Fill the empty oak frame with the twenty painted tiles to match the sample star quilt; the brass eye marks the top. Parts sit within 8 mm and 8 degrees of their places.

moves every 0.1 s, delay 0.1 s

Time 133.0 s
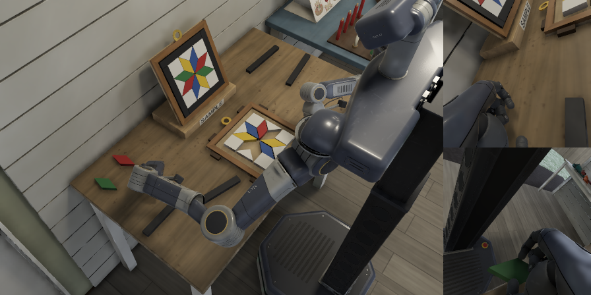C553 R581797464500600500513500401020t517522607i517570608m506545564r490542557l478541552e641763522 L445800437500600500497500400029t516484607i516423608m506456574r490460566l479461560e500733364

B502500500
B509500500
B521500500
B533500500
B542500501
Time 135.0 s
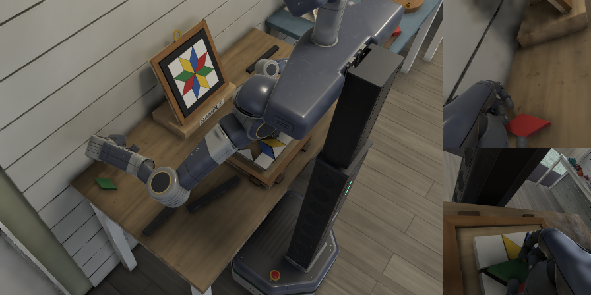C553 R544797493500600500513500401020t517522607i517570608m506545564r490542557l478541552e604763551 L409800464500600500498500400029t516484607i516423608m506456574r490460566l479461560e464733392

hold
hold
hold
R500501500500500499500 L501501501
R500503500500500497500 L501503501
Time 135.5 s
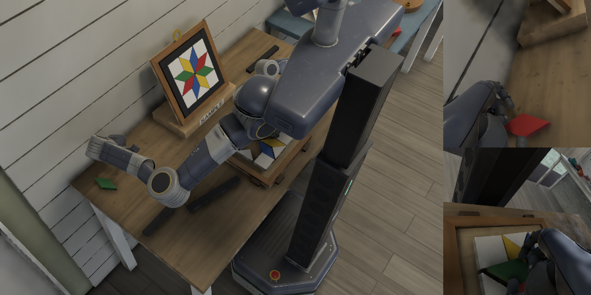C553 R545797492501600500513500401020t517522607i517570608m506545564r490542557l478541552e604763551 L409801464500600500498500400029t516484607i516423608m506456574r490460566l479461560e464733392

R501504500500501496500 L501504500
R501503499500501496500 L501504500
R500503499500501496500 L502504501
R500504500500501496500 L502504501500501500500
R501504500 L501504501
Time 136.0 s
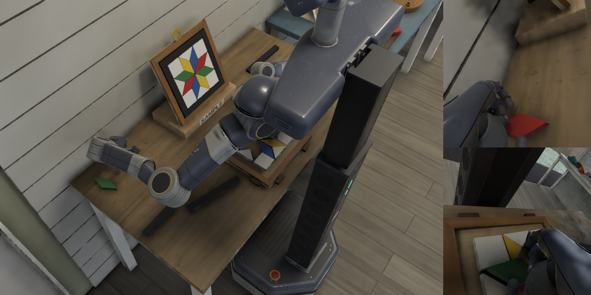C553 R545800492509600500512499401020t517522607i517570608m506545564r490542557l478541552e601765549 L409804465500600500497500400029t516484607i516423608m506456574r490460566l479461560e465735393

R501503500 L501503501
R501502500 L501503500
R501502500 L501503500
R502503500 L501503500
R503504501 L501503500
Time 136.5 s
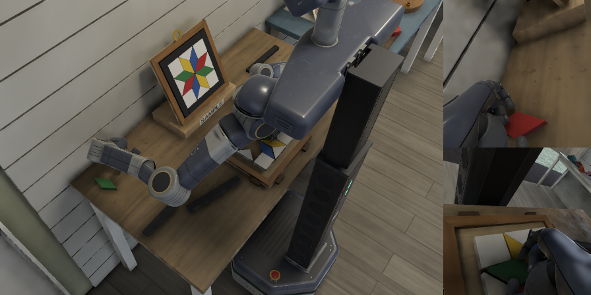C553 R545801492509600500512499401020t517522607i517570608m506545564r490542557l478541552e601764549 L409806465500600500497500400029t516484607i516423608m506456574r490460566l479461560e465736394

R503505501 L501502500
R503505501
hold
R502501500
hold
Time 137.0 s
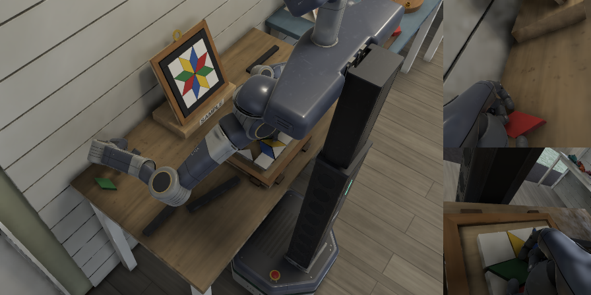C553 R545803493509600500512499401020t517522607i517570608m506545564r490542557l478541552e602764550 L409806465500600500497500400029t516484607i516423608m506456574r490460566l479461560e465736394

hold
R501499500t499502499i501495498 Lt500498500i500503500
Rt499501500i500498500 Lt501495500i501505500
R501498500t500499500i500501500 Li501505500
Rt500498500i500502500 Lt501496500i501505500
R501498500t500496500i500504500 Lt500497500i500505500
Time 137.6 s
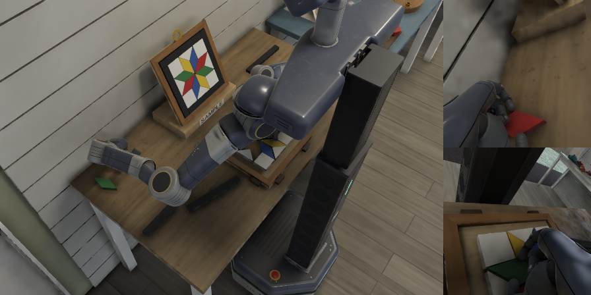C553 R545803493509600500512499401021t517521607i517571608m506545564r490542557l478541552e602764550 L409806465500600500497500400021t517479607i517429608m506456574r490460566l479461560e465736394

R501498500t499496500i499506500m500499504r500498502l500499502 Li500505500
R501497500m500500506r500499504l501497503 Lt500502499i500501499
R501496501m500500506l501499505 Lt500499499i501503499m500500498r500500498l500499498
R501493504500502500500m500500506r500500502 Lt500498499m500500497r500500497l501500497
R501492509500506500500r500500502l500500502 L502499500t500495499i500504499m500500497r500500497l501500497
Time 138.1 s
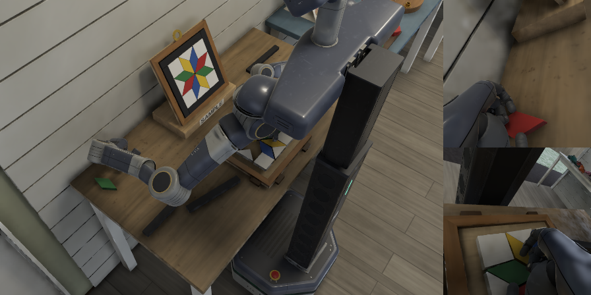C553 R545800493509600500510499401028t516517607i516577608m506544571r490541561l479539556e602764550 L409806465500600500497500400021t517479607i517431608m506456572r490460564l479461558e465736394

R501492517501511501500r500500502l500500502 L502494500i500504499m500500497r500500497l501500497
R501494526502516501500m500500501r500500502e525491501 L502489500m500500497r500500497
R501497534502521501500m500500501r500500502l500500502e533488498 L506482500500502500500i501505498m500500497r500500497l500500498
R501499539502524501500r500500502e536486495 L514478501500504500500t500497499m500500497r500499497l500499498
R501499541502525501500r500500502e534487491 L525479501500507500500
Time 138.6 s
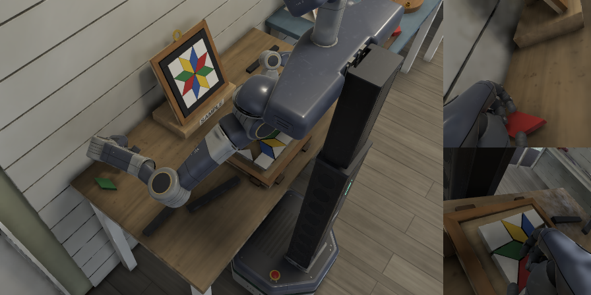C553 R545798511508600500472502404028t516517607i516577608m506544574r490541565l478539559e617758550 L413798465500600500493500400020t517478607i517430608m506456567r490460559l479460554e465733391

R501500542502526501500e531484494 L536483502500511500500m500500497l500499499
R500501542502526501500r500499501e528478502 L546490503500515500500e508496485
R500501542502526501500e525474506 L552496503500517499500m500499498r499499499l500499499e509499487
R500500541502526501500e523474506 L555499503500518499500e510502489
R500500541502526501500e520475505 L556499503500519500500e509503491
